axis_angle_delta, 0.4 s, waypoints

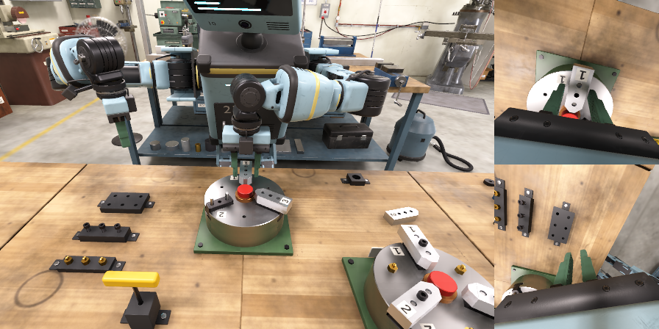R 411 -345 171, 0 0 -100, -89 -45 0, 16. L 469 -30 107, -1 0 -100, 7 100 0, 44. Base. Camera 1016 -58 480, -84 5 -54, 5 100 2

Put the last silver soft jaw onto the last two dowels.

right position: 0.0 0.0 0.0
left position: 0.0 0.0 1.0
base: 0.0 0.0 0.0
